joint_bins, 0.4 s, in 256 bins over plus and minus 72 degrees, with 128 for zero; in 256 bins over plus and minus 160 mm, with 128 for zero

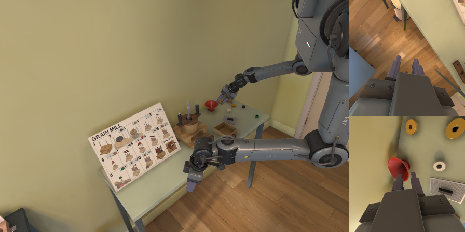R joints -17 14 23 78 -26 -28 104, 376 -475 86, 56 -6 -83, -82 9 -56, 24. L joints -8 -1 3 97 3 -74 -3, 434 269 167, 26 2 -97, 6 -100 0, 34. Torso joints 704. Base. Camera 300 790 908, 25 -77 -59, -96 -25 -9

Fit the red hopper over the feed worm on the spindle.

129 128 128 126 128 129 128 66 128 128 128 128 128 128 128 93 128 128 128 128
